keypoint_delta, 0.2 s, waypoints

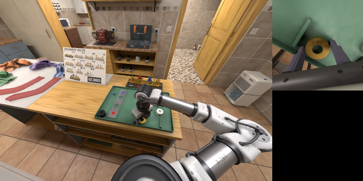R 35 501 293, 0 100 1, 79 -1 61, 59. Base. Camera 1380, 0 67 74, 100 0 0

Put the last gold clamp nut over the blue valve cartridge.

R500500500531501525468501476 B500500500
